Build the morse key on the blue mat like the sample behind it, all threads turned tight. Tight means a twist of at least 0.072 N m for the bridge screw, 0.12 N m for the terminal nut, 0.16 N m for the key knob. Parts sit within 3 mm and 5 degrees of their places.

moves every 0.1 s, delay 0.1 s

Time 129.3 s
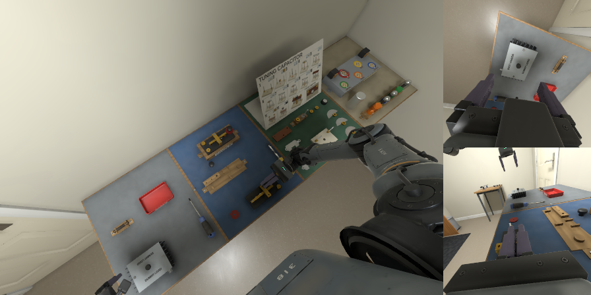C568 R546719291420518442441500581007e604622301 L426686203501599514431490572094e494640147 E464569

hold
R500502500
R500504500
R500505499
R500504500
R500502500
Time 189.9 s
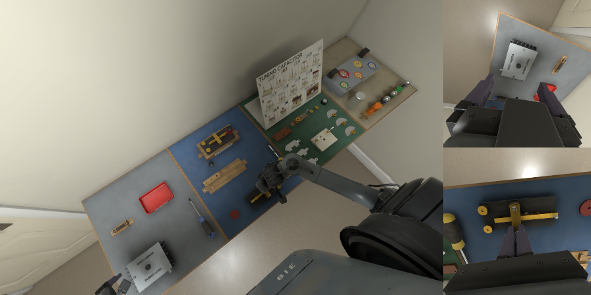C568 R548726292500600500418500443007e616634260 L426686203501599514431490572094e494640147 E464569

R499499500500555500500e482512458
R499499500500554500500
R500499500500554500500
R500499500500555500500
R500499500500555500500
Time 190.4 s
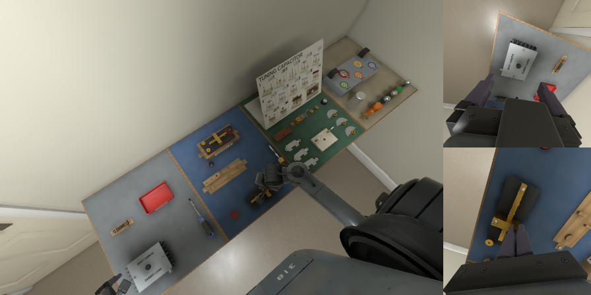C568 R548726292500600500410500543007e606640237 L426686203500599514431490572094e494640147 E464569

R500499500500554500500e477502471
R500499500500554500500
R500499500500542500500
R500499500500520500500
hold
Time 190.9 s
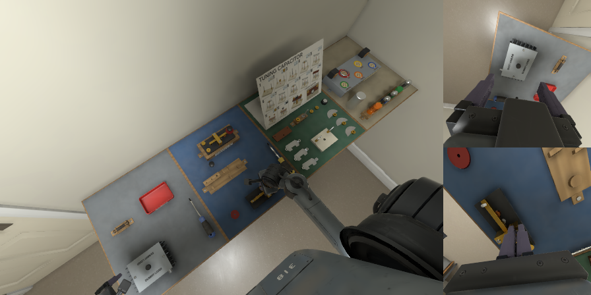C568 R548726292500600500477500597007e594641222 L426686203500599514431490572094e494640147 E464569

hold
hold
R500499500500500500510
R500499500500500500507
hold
hold
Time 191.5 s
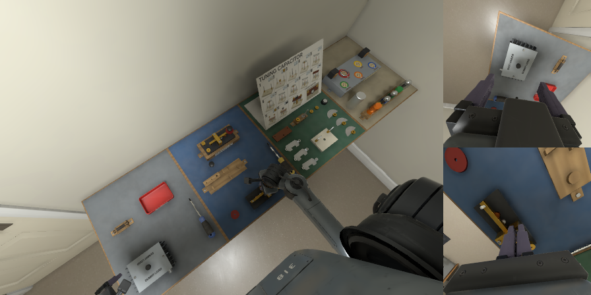C568 R548726292500600500479500598007e593641221 L426686203501599514431490572094e494640147 E464569

hold
hold
R498500500500486500500
R499500500500464500500e514501517
R500500501500450500500
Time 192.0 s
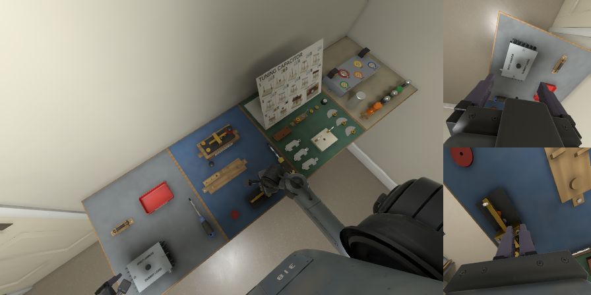C568 R547726292500600500463500593014e594641222 L426686202501599514431490572094e494640147 E464569

R500500501500446500500
R499500500500445500500e521498533
R500500500499446500500
R501500501499446500500e522493541
R499500500499446501500
